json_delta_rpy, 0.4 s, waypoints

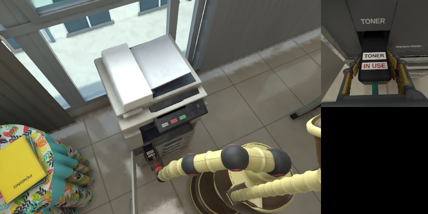R 482 472 39, 80 -1 -60, 0 -100 1, 69. Camera 80 583 1635, 41 -20 -89, -42 -91 1

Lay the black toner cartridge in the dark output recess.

{"arm": {"position": {"x": -124.3, "y": 1.8, "z": 97.6}, "rotation": {"roll": 0.2, "pitch": 26.6, "yaw": -0.1}, "grip": 0.45}}
